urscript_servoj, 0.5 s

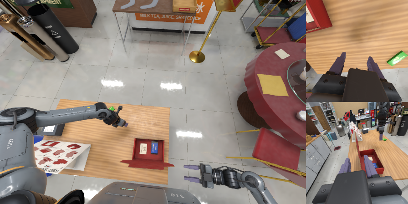R joints -58 45 14 123 -69 28 -11, 86 -187 1108, -3 96 -26, 100 3 0, 42. L joints 62 53 -110 105 -45 -25 -69, 339 260 936, 4 -9 -100, 37 93 -7, 67. Torso joints 661. Base. Head 6 69. Camera 216 6 1768, 36 4 -93, 10 -100 0
servoj([-1.0190, 0.7935, 0.2432, 2.1504, -1.1980, 0.4942, -0.1922]) # right
rq_move(140) # right
servoj([1.0763, 0.9333, -1.9244, 1.8381, -0.7880, -0.4304, -1.1979]) # left
rq_move(73) # left
set_torso([0.661])
set_base([0.000, 0.000, 0.0000])
set_head([0.0992, 1.2000])

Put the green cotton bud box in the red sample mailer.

servoj([1.1378, 0.9595, -1.9495, 1.5524, -0.7889, -0.2041, -1.6185]) # left
set_base([0.000, 0.000, -0.0005])
